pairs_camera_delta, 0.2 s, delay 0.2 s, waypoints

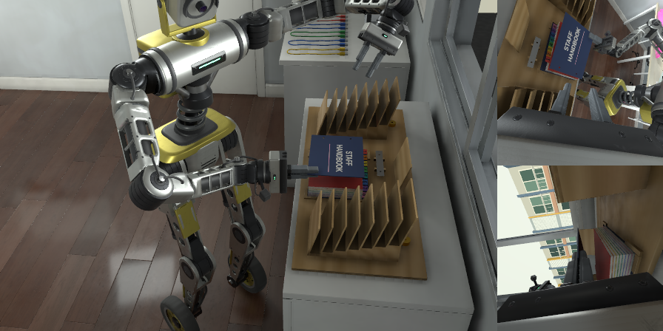R 177 17 1450, 100 -1 -6, 4 84 55, 2. L 328 -275 1527, -46 87 15, -88 -43 -20, 34. Base. Camera 1894, -5 -78 -62

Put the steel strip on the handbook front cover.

R: position x=+1 y=+12 z=+17 rotation rx=+0.0 ry=+0.2 rz=-0.4 grip=-1 | L: position x=+24 y=+85 z=+3 rotation rx=+8.9 ry=+9.7 rz=-8.3 | base forward=+0 left=+0 turn_left=+0.0
